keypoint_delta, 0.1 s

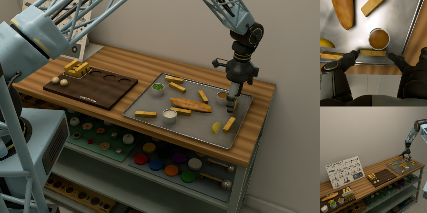R 290 696 991, 1 100 2, 44 -3 90, 86, tips 0 -56 176, 30 124 157, 0 53 178, -30 124 157. Camera 1600, 0 60 80, 100 -1 0

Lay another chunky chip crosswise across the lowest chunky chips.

R499513500499500496503500504t500500500i500500500m500500500r500500500
